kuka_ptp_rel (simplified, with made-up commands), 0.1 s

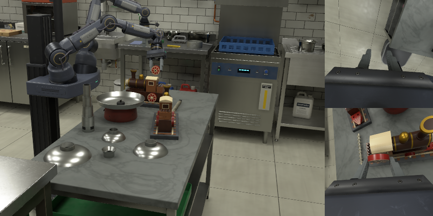R joints -44 73 -18 44 -31 90 136, 573 32 976, 15 -55 -82, -98 4 -21, 52. L joints 4 7 -21 95 -16 70 -10, 381 422 1052, 0 0 -100, 17 -99 0, 38. Torso joints 517. Base. Camera 1115 -2029 1441, -22 92 -31, 97 24 3

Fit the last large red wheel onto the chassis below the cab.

R: PTP_REL {A1 0.42, A2 2.82, A3 -0.12, A4 -0.53, A5 0.06, A6 -1.67, A7 1.13}
R: GRIP(41.6)
